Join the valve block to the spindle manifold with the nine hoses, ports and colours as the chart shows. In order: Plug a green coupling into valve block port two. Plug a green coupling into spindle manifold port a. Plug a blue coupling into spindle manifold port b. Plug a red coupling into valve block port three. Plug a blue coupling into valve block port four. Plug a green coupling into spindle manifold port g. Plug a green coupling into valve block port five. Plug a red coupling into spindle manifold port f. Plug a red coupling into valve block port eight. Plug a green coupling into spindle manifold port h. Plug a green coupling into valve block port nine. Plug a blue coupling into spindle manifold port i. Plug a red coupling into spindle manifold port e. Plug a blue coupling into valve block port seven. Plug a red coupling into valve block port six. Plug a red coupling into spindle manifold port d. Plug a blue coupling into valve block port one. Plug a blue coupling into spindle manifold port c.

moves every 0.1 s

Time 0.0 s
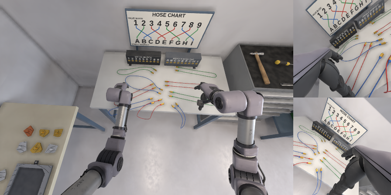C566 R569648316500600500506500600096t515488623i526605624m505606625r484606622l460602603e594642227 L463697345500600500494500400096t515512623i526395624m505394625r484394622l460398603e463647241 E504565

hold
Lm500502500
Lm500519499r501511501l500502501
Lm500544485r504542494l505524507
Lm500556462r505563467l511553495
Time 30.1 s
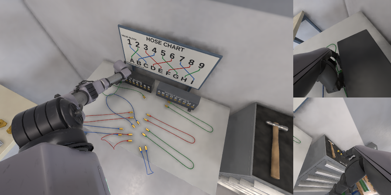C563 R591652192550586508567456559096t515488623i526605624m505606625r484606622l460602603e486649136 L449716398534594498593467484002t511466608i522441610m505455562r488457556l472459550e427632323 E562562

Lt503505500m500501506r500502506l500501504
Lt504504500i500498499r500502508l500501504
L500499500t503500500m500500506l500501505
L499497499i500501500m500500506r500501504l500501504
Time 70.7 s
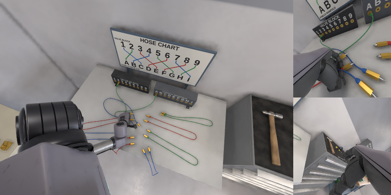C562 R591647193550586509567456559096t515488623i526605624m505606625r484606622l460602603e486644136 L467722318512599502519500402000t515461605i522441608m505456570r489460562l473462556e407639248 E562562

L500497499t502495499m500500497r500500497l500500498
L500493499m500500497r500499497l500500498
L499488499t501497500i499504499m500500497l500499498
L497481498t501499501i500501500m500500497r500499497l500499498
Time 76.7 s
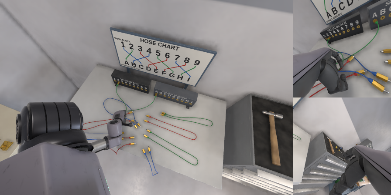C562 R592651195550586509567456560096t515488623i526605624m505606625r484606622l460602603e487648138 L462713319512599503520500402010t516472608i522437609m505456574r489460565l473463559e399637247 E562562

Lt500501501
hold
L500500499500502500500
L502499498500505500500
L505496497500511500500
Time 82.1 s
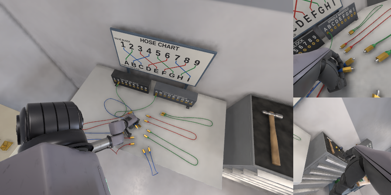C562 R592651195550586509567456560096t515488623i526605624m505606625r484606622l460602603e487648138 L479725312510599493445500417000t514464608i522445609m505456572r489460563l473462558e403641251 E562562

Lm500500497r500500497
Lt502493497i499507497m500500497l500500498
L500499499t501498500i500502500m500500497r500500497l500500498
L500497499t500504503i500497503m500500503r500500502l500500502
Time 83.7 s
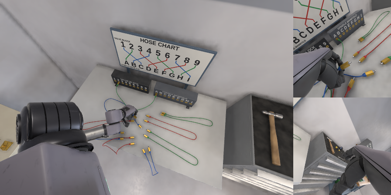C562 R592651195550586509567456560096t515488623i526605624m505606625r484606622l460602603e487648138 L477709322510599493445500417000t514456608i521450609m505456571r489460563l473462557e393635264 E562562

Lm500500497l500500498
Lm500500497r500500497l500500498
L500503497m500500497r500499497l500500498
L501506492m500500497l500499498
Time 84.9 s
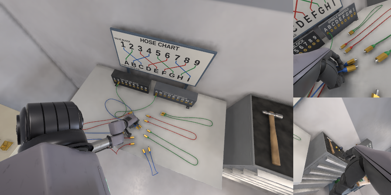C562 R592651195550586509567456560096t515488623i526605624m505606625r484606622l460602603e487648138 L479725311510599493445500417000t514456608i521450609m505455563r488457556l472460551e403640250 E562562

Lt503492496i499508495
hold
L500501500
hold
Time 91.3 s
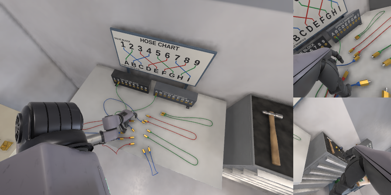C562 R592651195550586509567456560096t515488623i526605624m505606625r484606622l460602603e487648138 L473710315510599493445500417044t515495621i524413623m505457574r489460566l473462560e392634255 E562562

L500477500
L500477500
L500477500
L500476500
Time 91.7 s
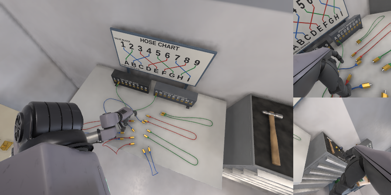C562 R592651195550586509567456560096t515488623i526605624m505606625r484606622l460602603e487648138 L473700315510599493445500417044t515495621i524413623m505457574r489460566l473462560e389630256 E562562

L500476500
L500478500
L500482500t500498498i500501498
L500488500t501495493i500505493
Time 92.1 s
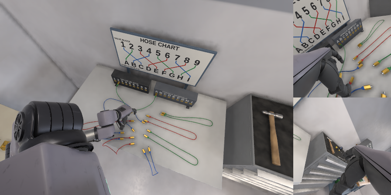C562 R592651195550586509567456560096t515488623i526605624m505606625r484606622l460602603e487648138 L473692315510599493445500417043t515493620i524414622m505457574r489460566l473462560e385627259 E562562

L500493500t500492489i499508489
L500497500t500490489i499510489
L500499500t500489493i499510493
Lt500489497i499510497
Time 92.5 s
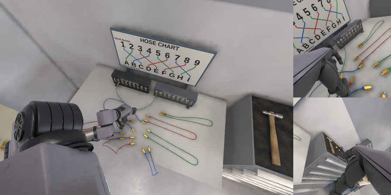C562 R592651195550586509567456560096t515488623i526605624m505606625r484606622l460602603e487648138 L473691315510599493445500417027t515483609i523425610m505457574r489460566l473462560e384627260 E562562

Lt500493499i499505499
Lt500496500i500505500
Li500504500
hold
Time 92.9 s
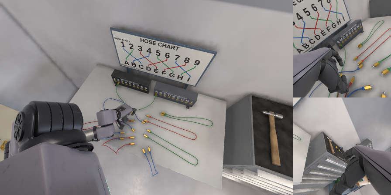C562 R592651195550586509567456560096t515488623i526605624m505606625r484606622l460602603e487648138 L473691315510599493445500417015t516475608i523433609m505457574r489460566l473462560e384627260 E562562

Lt500499500
Lt500497500
Lt500499499i500502499l500500499
Lt500501500i500500501
Lt500501500i500501500
Lt500496499i500504499m500500499r500500499l500500499
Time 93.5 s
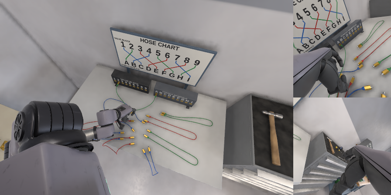C562 R592651195550586509567456560096t515488623i526605624m505606625r484606622l460602603e487648138 L473691315510599493445500417014t516475608i523435610m505457574r489460566l473462559e384627260 E562562

Lt500498500i500499500m500500501r500500501l500500501
Lm500500501r500500501l500500501
Li500497501m500500501
L500501500
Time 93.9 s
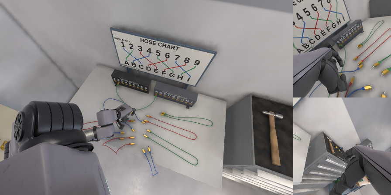C562 R592651195550586509567456560096t515488623i526605624m505606625r484606622l460602603e487648138 L473691315510599493445500417012t516472608i523434610m505457575r489460567l473462560e384627260 E562562

L499506499r500500499
L499513498
L498523496
L498532496
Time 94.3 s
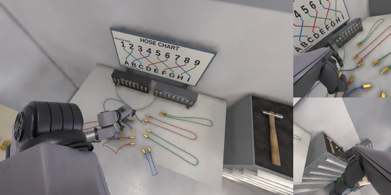C562 R591647193550586509567456559096t515488623i526605624m505606625r484606622l460602603e486644136 L472692312510599493444500417012t515473608i523434610m505457575r489460566l473462560e386624255 E562562

L498535497
L499533499
L501526502501499500500
L502519504
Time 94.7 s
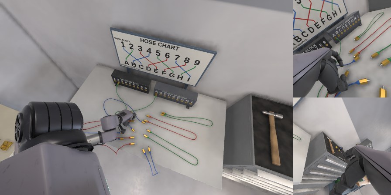C562 R592651195550586509567456560096t515488623i526605624m505606625r484606622l460602603e487648138 L473709313510599494445500416012t515473608i523434610m505457575r489460566l473462560e391632254 E562562

L503512504
L501507503
L501503502
hold
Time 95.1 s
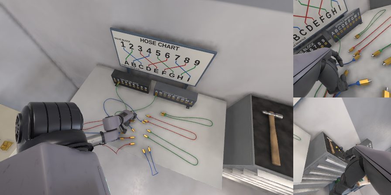C562 R592651195550586509567456560096t515488623i526605624m505606625r484606622l460602603e487648138 L473713315510599494445500416012t515473608i523434610m505457575r489460566l473462560e393634255 E562562

hold
hold
L499502494500498500500
L499505487499496499500
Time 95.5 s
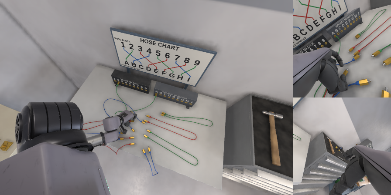C562 R591647193550586509567455559096t515488623i526605624m505606625r484606622l460602603e486644136 L473710312510599494447500415012t515473608i523434610m505457575r489460566l473462560e393631252 E562562

L499510479499493499500
L499514478500492500500
L500519481500494500500
L502521488
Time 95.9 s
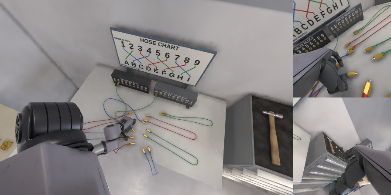C562 R592651195550586509567456560096t515488623i526605624m505606625r484606622l460602603e487648138 L473720305511599495455500411012t515473608i523434610m505457575r489460566l473462560e399635243 E562562

L502518495499499500500
L500513498
L500509500
L499506501
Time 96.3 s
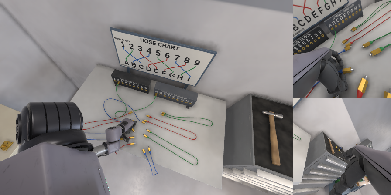C562 R592651195550586509567456560096t515488623i526605624m505606625r484606622l460602603e487648138 L474725305511599494455500411012t515473608i523434610m505457575r489460566l473462560e401637243 E562562

L500503501
L500501500
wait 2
Lt500497500i500503500
Lt500495500i500505500
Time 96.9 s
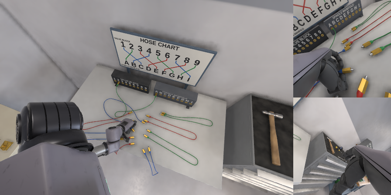C562 R592651195550586509567456560096t515488623i526605624m505606625r484606622l460602603e487648138 L474725305511599494455500411010t516471608i522436610m505457575r489460566l473462560e402637243 E562562

hold
Li500505500
Li500505500
Lt500498500i500505500
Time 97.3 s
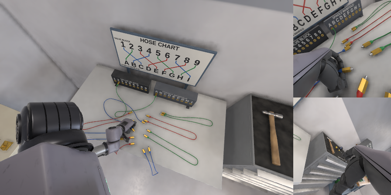C562 R592651195550586509567456560096t515488623i526605624m505606625r484606622l460602603e487648138 L474725305511599494455500411003t516468608i522442610m505457575r489460566l473462560e402637243 E562562

Lt500497500i500503500
Lt500498499i500503498m500500499l500500499
Lt501495497i500506496m500500497r500500497l500500497
Lt501492495i499509494
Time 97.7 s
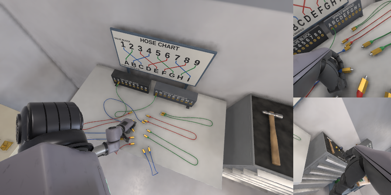C562 R592651195550586509567456560096t515488623i526605624m505606625r484606622l460602603e487648138 L474725305511599494455499411002t515467608i522443609m505457574r489460565l473462559e402637243 E562562

Li499508495m500500497r500500497
Lt501491497i499508497m500500497r500500497l500500498
L500499500m500500497l500500498
L500497500t502491497m500500497r500500497l500500498
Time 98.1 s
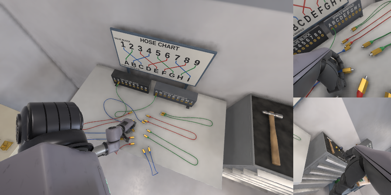C562 R592651195550586509567456560096t515488623i526605624m505606625r484606622l460602603e487648138 L474725305511599494455500411000t514465607i522445609m505456569r489460561l473462555e402637243 E562562

L500494500m500500497r500499497l500500498
L500490500
L498484499i499508495m500500497r500499497l500499498
L496479496
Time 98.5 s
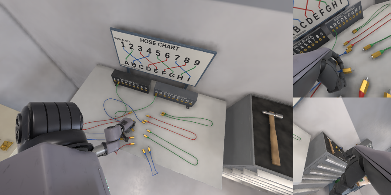C562 R592651195550586509567456560096t515488623i526605624m505606625r484606622l460602603e487648138 L473720304511599494455500411000t514465607i522445609m505456566r488459557l473462553e400636242 E562562

L490476491m500500497r500499498l500499498
L483475486
L480478484
L483484486t503491496m500499499r500499500l500499499
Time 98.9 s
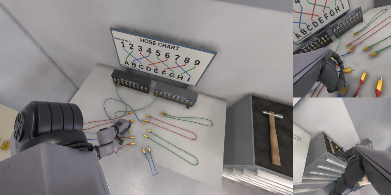C562 R591647193549586509567456560096t515488623i526605624m505606625r484606622l460602603e486644136 L466707297511599494455499411000t514465607i522445609m505456564r488458556l473461552e394624234 E562562

L491491492
hold
L499499499
hold
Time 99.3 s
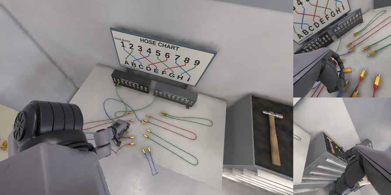C562 R592651195550586509567456560096t515488623i526605624m505606625r484606622l460602603e487648138 L465709297511599494455500411000t514465607i522445609m505455563r488457556l472460551e393625233 E562562

hold
hold
B501499500
B504495500
B511488500
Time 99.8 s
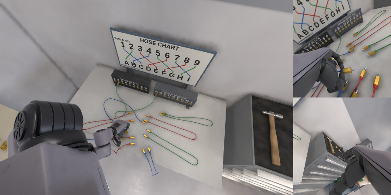C562 R592651195549586509567456560096t515488623i526605624m505606625r484606622l460602603e488648138 L465709297511599494455500411000t514465607i522445609m505455563r488457556l472460551e393624233 E562562

B520478500
B528469499
B535461499
B540456499
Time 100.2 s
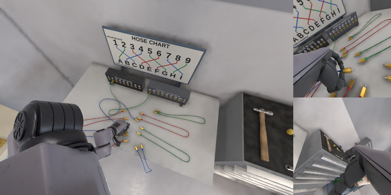C561 R597648198550586509567455560096t515488623i526605624m505606625r484606622l460602603e492644141 L470706300511599494455500411000t514465607i522445609m505455563r488457556l472460551e397621236 E562562

B544452500
L502500500 B545450500
B546449499
B544452499
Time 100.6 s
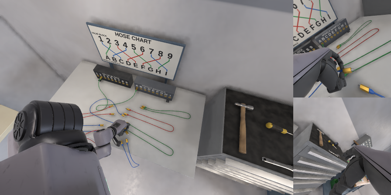C563 R596650192550586509567455560096t515488623i526605624m505606625r484606622l460602603e491647135 L469708294511599494455500411000t514465607i522445609m505455563r488457556l472460551e396624230 E562562

B541455499
B537459500
B531465499
B524473499
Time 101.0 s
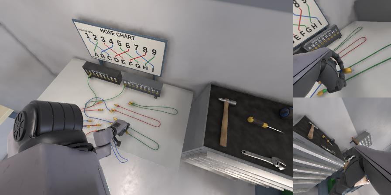C562 R596650192550586509567455559096t515488623i526605624m505606625r484606622l460602603e490646136 L469708295511599494455500411000t514465607i522445609m505455563r488457556l472460551e396623231 E562562

B516482500
B507492500
L497500501
hold
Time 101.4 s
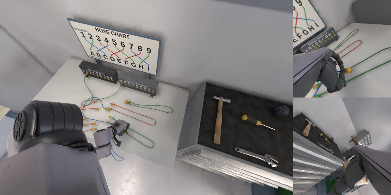C562 R591650194550586509567456559096t515488623i526605624m505606625r484606622l460602603e486647138 L465708297511599494455499411000t514465607i522445609m505455563r488457556l472460551e392624233 E562562

hold
hold
Lt504491496
hold
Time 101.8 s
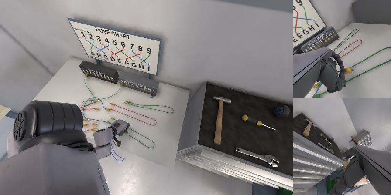C562 R591650194550586509567456559096t515488623i526605624m505606625r484606622l460602603e486647138 L465708297511599494455500411000t515465607i522445609m505455563r488457556l472460551e392624233 E562562

hold
hold
L499500503501497500500t503488494i499511493
L498500508501492500500t503487494
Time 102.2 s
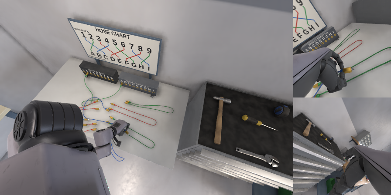C562 R591650194550586509567456559096t515488623i526605624m505606625r484606622l460602603e486647138 L465708297511599495456500410000t515465607i522445609m505455563r488457556l472460551e392624233 E562562

L496500515502484500500t504486494i499513493
L495500522503477501500
L493501528504471501500
L492501533505467501500
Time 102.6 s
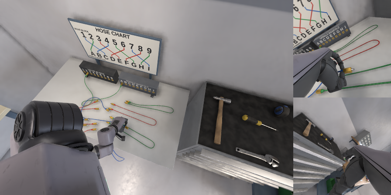C562 R591650194550586509567456559096t515488623i526605624m505606625r484606622l460602603e486647138 L462708306511599501485503401000t515465608i522446610m505455563r488457556l472460551e394628237 E562562

L491501536506465501500
L491501539506463502500
L491502539506464502500
L491501540506464502500
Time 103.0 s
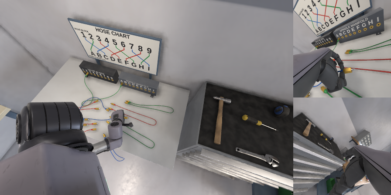C562 R591650194550586509567456559096t515488623i526605624m505606625r484606622l460602603e486647138 L458709322506599514534511407000t515465608i522446610m505455563r488457556l472460551e401637246 E562562

L490501540505464502500
L490501541505463502500
L490501541505464502500
L490501541505465502500
